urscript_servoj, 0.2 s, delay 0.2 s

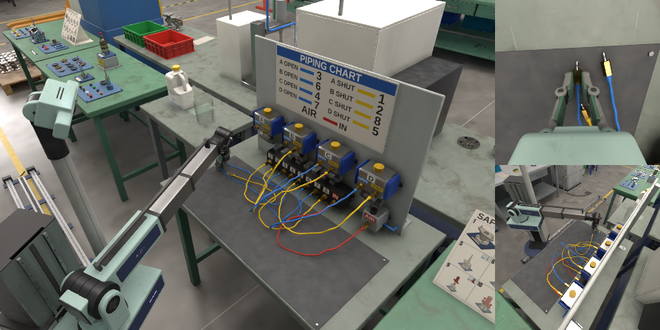R joints -81 96 193 193 14 -89 -66, 129 864 18, -22 14 -97, 54 84 0, 14. Torso joints 519. Base. Camera 750 -449 1125, -27 75 -61, 95 31 -4
servoj([-1.4176, 1.6671, 0.193, 0.193, 0.2381, -1.5614, -1.1488])
rq_move(217)
set_torso([0.519])
set_base([0.000, 0.000, 0.0000])

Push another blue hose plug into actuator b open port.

servoj([-1.4166, 1.7222, 0.193, 0.193, 0.2275, -1.5948, -1.0470])
rq_move(255)
set_base([0.000, 0.000, 0.0001])
